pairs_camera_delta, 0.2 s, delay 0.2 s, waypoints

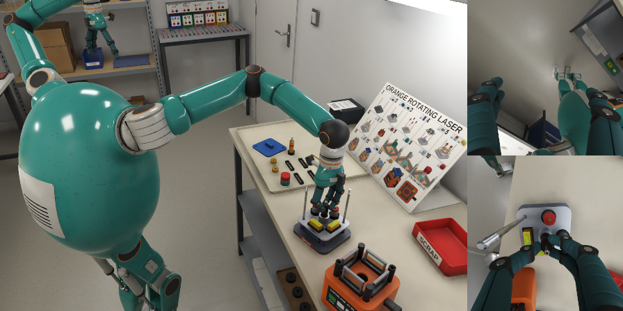R 258 140 963, 6 82 57, 80 -38 46, 9, tips 0 -14 145, 12 13 147, -12 11 146. L -497 -394 1314, 3 83 55, 82 29 -49, 126, tips 0 75 145, 12 -74 147, -12 -74 147. Base. Camera 772, -3 -83 -55

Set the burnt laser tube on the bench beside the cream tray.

R: position x=+0 y=+0 z=+0 grip=-9 thumb thumb_x=+0 thumb_y=+7 thumb_z=-2 index index_x=+0 index_y=-7 index_z=-3 middle middle_x=+0 middle_y=-4 middle_z=-1 | L: position x=+1 y=+0 z=+0 rotation rx=+0.1 ry=+0.0 rz=+0.0 | base forward=+0 left=+0 turn_left=+0.0
